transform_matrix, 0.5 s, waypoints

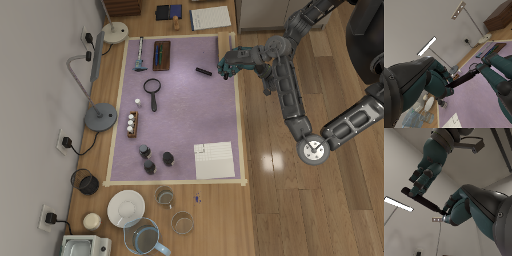R 529 -22 254, 98 -21 0, -4 -22 98, 8, tips 15 34 124, 24 57 125, 6 57 125, -10 40 65. L 554 72 279, 36 9 -93, -92 20 -34, 13, tips 15 -32 125, 24 -59 126, 6 -60 125, -10 -43 56. Base. Camera 624 814 1243, 6 -47 -88, -100 0 -7
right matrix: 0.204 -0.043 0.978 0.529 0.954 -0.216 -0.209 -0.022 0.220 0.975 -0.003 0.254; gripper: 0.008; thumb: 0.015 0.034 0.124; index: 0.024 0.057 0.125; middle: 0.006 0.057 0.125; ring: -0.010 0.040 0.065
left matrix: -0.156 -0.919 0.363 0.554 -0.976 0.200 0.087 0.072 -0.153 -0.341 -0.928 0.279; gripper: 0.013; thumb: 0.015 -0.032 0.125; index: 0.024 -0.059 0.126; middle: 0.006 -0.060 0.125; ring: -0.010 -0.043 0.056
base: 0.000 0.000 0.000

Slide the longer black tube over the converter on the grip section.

right matrix: 0.204 -0.043 0.978 0.529 0.954 -0.216 -0.209 -0.022 0.220 0.975 -0.004 0.254; gripper: 0.000; thumb: 0.016 0.049 0.119; index: 0.023 0.051 0.123; middle: 0.005 0.050 0.123; ring: -0.010 0.041 0.059
left gripper: 0.000; thumb: 0.017 -0.047 0.120; index: 0.022 -0.050 0.123; middle: 0.006 -0.054 0.123
